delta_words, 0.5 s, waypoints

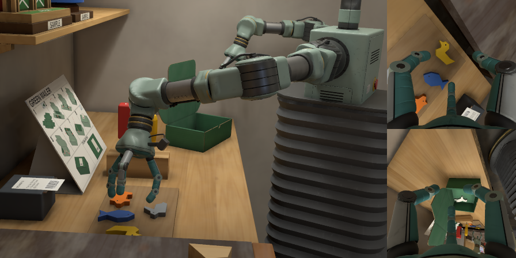R 151 367 2102, -35 92 -17, 44 0 -90, 54, tips 0 -35 147, 30 17 147, -30 17 146. L -132 468 1094, -11 87 -48, -19 -50 -85, 91, tips 0 53 146, 46 -27 147, -46 -27 147. Base. Camera 1438, 1 27 96, 100 -5 0

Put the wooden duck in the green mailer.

R right 0 open 1t500500500i500500499m500500500 L left 5 down 43 near 33 open 1t500500500i500500500m500500500 B500500500
